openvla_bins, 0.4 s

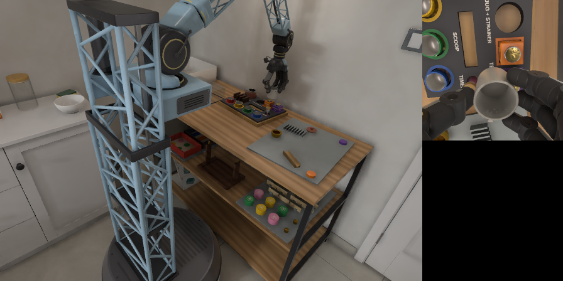R 352 -296 1477, -5 83 56, 85 -25 45, 47, tips 0 -32 175, 30 25 177, 0 38 179, -30 24 176. Base. Camera 1499, 5 -83 -55

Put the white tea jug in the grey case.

107 117 199 131 89 101 55 128 128 128 128 128 128 128 128 128 128 128 128 128 128 128
